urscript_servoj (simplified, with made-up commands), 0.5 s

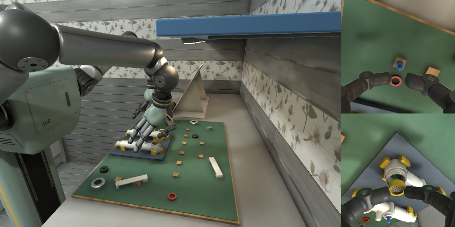R joints 124 7 -114 83 -70 51 -59, 507 13 72, -23 14 -96, -69 -72 7, 17, tips 0 -19 129, 23 83 143, 0 15 131, -23 82 143. L joints 142 48 -128 124 -75 28 -6, 435 265 50, 0 0 -100, 96 27 0, 16, tips 0 18 129, 23 -103 129, 0 -16 131, -23 -103 129. Torso joints 553. Base. Camera 684 -533 397, -20 91 -37, 98 20 -2
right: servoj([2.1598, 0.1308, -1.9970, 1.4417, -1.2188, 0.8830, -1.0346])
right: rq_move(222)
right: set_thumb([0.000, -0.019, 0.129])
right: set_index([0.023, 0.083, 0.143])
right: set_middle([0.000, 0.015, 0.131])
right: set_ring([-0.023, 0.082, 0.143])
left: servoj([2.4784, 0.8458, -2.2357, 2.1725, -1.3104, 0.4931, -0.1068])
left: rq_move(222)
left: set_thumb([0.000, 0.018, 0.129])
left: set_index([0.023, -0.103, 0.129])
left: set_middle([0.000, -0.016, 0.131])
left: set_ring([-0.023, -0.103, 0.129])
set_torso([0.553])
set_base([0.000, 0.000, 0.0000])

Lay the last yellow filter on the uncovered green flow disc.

right: servoj([2.1471, 0.1337, -1.9956, 1.4490, -1.2116, 0.8676, -1.0267])
right: rq_move(252)
right: set_thumb([0.000, -0.016, 0.128])
right: set_middle([0.000, 0.010, 0.128])
right: set_ring([-0.023, 0.082, 0.142])
left: servoj([2.4385, 0.8550, -2.2468, 2.1814, -1.2891, 0.4453, -0.1039])
left: set_thumb([0.000, 0.017, 0.129])
left: set_index([0.023, -0.102, 0.129])
set_base([0.000, 0.000, -0.0003])
